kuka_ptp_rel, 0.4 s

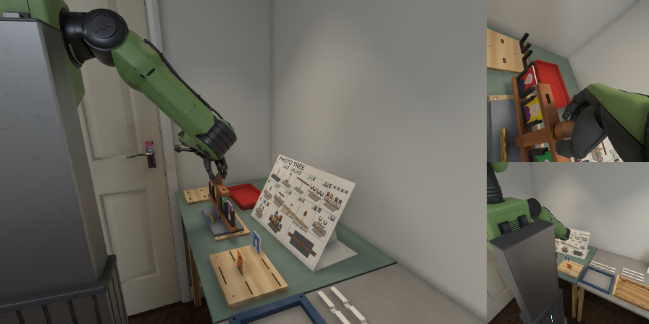R joints -19 42 112 -81 58, 339 -446 204, -20 -20 -96, 72 -70 0, 36, tips 15 21 124, 24 72 125, 7 72 125, -10 40 66. Torso joints 914. Base. Camera -659 -306 558, 93 -23 -28, -25 -97 -3

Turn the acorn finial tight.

PTP_REL {A1 -13.91, A2 11.35, A3 1.33, A4 29.08, A5 -18.57}
GRIP(36.7)
